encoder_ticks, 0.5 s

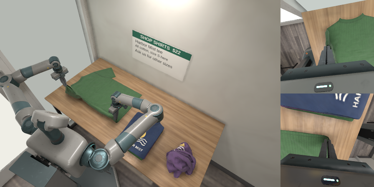R joints 96 26 -105 114 -81 76 4, 483 -66 80, -15 3 -99, -97 17 16, 5. L joints 104 71 -94 108 -83 98 -64, 524 463 203, -1 0 -100, 98 -18 -1, 2. Torso joints 715. Base. Camera -102 -517 1319, 58 23 -78, 42 -91 4
3140,2349,858,3342,1128,2910,2097,5,3229,2857,977,3272,1105,3158,1324,2,715,0,0,2048

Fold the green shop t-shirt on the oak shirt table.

3125,2344,867,3253,1173,2935,2009,6,3206,2728,964,3090,1089,3121,1267,0,715,0,0,2048
